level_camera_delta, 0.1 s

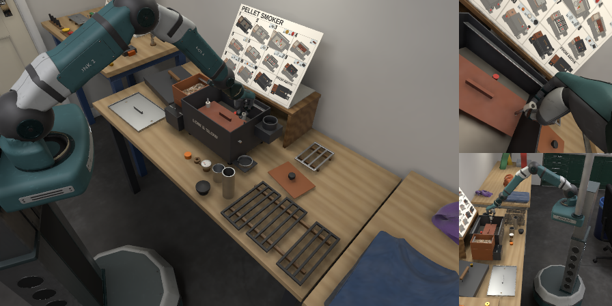R 63 720 944, 0 100 -1, 78 1 62, 6, tips 15 31 124, 16 59 125, 6 45 64. Base. Camera 1658, 1 70 71, 100 -1 0

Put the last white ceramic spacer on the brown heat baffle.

R503507502501500499494t501515495i502486495m500500501 B500500500
